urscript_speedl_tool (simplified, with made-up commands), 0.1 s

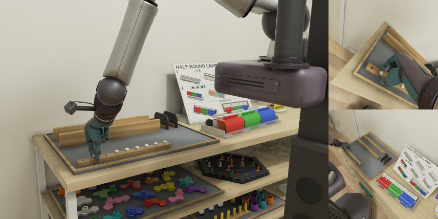R -208 332 860, 0 100 0, -54 0 84, 10, tips 15 29 125, 15 65 125, 7 44 74, -10 40 66, -22 39 60. Base. Camera 369, 0 22 98, 100 -1 0

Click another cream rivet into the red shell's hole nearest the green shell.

speedl(in_tool([0.000, 0.000, 0.000, 0.00, 0.00, 0.00]), a=5)
rq_move(250)
set_thumb([0.000, 0.000, 0.000])
set_index([0.000, 0.000, 0.000])
set_middle([0.000, 0.000, 0.000])
set_ring([0.000, 0.000, 0.000])
set_little([0.000, 0.000, 0.000])
set_base([0.000, 0.000, 0.00])
